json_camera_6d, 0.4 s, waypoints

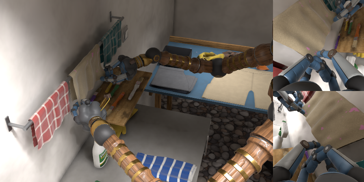R -165 -63 1633, -88 41 -24, -44 -53 73, 0, tips 0 -4 174, -27 0 110, 0 13 180, 15 0 140. L -238 56 1475, -43 -38 82, 90 -27 35, 0, tips 0 5 175, -27 0 110, 0 -14 180, 12 0 140. Base. Camera 2206, -1 -81 -59
{"right": {"position": [-0.165, -0.063, 1.633], "rotation": [-0.170, -0.747, -0.643, -0.440, -0.526, 0.728], "gripper": 0.000, "thumb": [0.000, -0.004, 0.174], "index": [-0.027, 0.000, 0.110], "middle": [0.000, 0.013, 0.180], "ring": [0.015, 0.000, 0.140]}, "left": {"position": [-0.238, 0.056, 1.475], "rotation": [-0.089, -0.886, -0.454, 0.900, -0.267, 0.345], "gripper": 0.000, "thumb": [0.000, 0.005, 0.175], "index": [-0.027, 0.000, 0.110], "middle": [0.000, -0.014, 0.180], "ring": [0.012, 0.000, 0.140]}, "base": [0.000, 0.000, 0.000]}

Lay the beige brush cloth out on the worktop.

{"right": {"position": [-0.159, -0.065, 1.629], "rotation": [-0.171, -0.747, -0.643, -0.440, -0.526, 0.728], "gripper": 0.000, "thumb": [0.000, -0.002, 0.173], "index": [-0.026, 0.000, 0.113], "middle": [0.000, 0.005, 0.176], "ring": [0.021, 0.000, 0.130]}, "left": {"position": [-0.232, 0.055, 1.473], "rotation": [-0.089, -0.887, -0.454, 0.900, -0.267, 0.345], "gripper": 0.000, "thumb": [0.000, 0.002, 0.172], "index": [-0.026, 0.000, 0.114], "middle": [0.000, -0.006, 0.176], "ring": [0.018, 0.000, 0.129]}, "base": [0.000, 0.000, 0.000]}
